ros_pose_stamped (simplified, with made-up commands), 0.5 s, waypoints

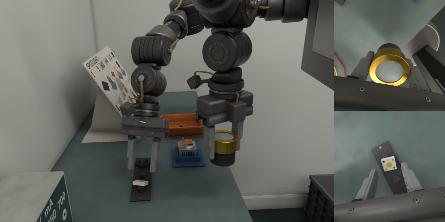R 544 42 52, 6 41 -91, 99 -12 1, 46. L 354 78 126, 0 -1 -100, -82 -58 0, 59. Base. Camera 400 617 414, 13 -93 -35, -99 -12 -3
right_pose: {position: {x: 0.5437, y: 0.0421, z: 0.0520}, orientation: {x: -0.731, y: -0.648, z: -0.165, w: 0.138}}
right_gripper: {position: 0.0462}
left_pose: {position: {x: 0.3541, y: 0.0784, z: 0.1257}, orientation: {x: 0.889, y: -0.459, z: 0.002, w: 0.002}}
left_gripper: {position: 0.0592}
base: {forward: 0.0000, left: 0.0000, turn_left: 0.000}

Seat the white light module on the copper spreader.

right_pose: {position: {x: 0.5456, y: 0.0560, z: 0.0222}, orientation: {x: -0.728, y: -0.644, z: -0.177, w: 0.153}}
left_pose: {position: {x: 0.3540, y: 0.0784, z: 0.1261}, orientation: {x: 0.889, y: -0.459, z: 0.002, w: 0.002}}
left_gripper: {position: 0.0494}
